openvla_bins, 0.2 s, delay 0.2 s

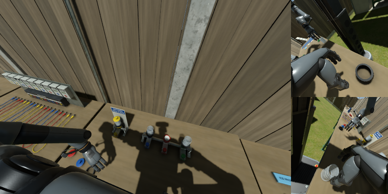R 120 542 463, 0 72 69, -87 -35 36, 66, tips 17 5 124, 27 87 125, 6 88 125, -16 88 121. L -312 424 620, -1 73 69, -80 -42 43, 70, tips 17 -3 124, 27 -90 125, 6 -90 125, -16 -90 121. Base. Camera 812, 0 -73 -68

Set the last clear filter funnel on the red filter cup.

128 128 128 127 128 128 176 128 128 128 128 128 128 128 128 128 128 128 128 116 141 130 128 122 123 187 128 128 128 128 128 128 128 128 128 128 128 128 128 128 128
